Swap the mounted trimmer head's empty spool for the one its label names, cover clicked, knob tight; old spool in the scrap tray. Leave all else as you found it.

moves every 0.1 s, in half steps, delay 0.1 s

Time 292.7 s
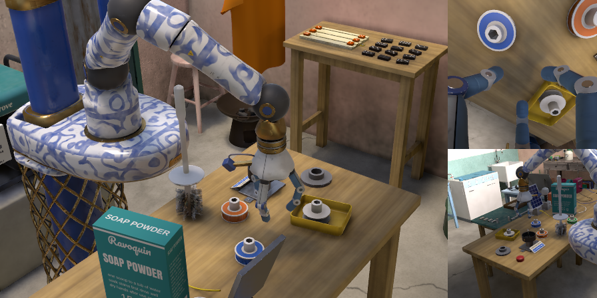C530 R516693520500600500548500588056t500464647i531518647m469518647e452588544

R437514452
R454512467
R475506483
R492502494
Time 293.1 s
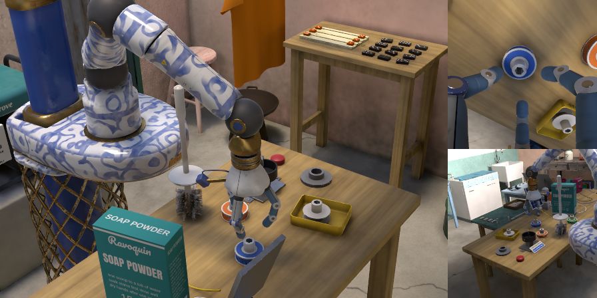C530 R504696511500600501548499588056t500464647i531518647m469518647e443588541

hold
hold
R502510498t500504500i497498500m503498500
R504522498t500506500i495497500m505497500
R506534498t500506500
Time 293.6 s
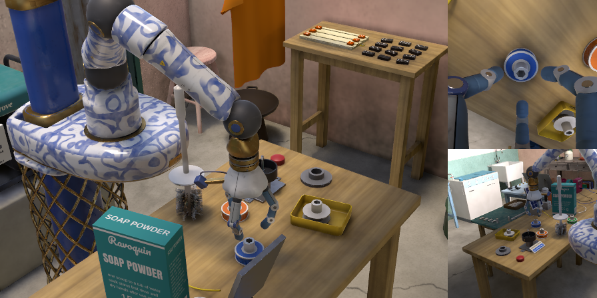C530 R504697511500600500548500588055t500465647i530517647m469518647e442589540

R504538498t500506500i495497500m505497500
R500538500t500506500i495497500m505497500
R500532500t500506500i495497500m505497500
R500522502t500506500i495497500m505497500
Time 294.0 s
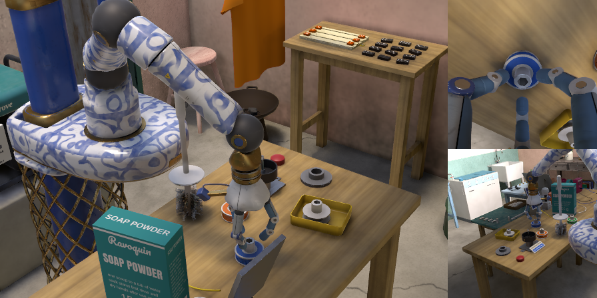C530 R505703510500600500547500588042t500472647i525514647m474515647e445593538

R500512500t500506500i495497500m505497500
Rt500506500i495497500m505497500
Rt500506500i495497500m505497500
Rt500506500i495497500m505497500
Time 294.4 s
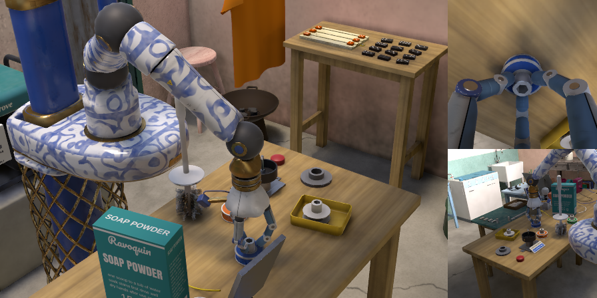C530 R505708510500600500548500588026t500481647i518510647m481511647e446594537

Rt500501499i497499499m501499499
Rt500507496i492495495m509495495
Rt500513493i485491491m516491491
Rt500518491i480488487m522488487
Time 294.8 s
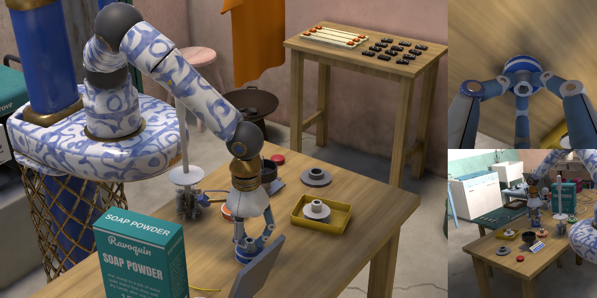C530 R505708510500600500547500588022t500483647i516510647m482510647e446594537

hold
Rt500516492
Ri481488489
R500496500
R500476504
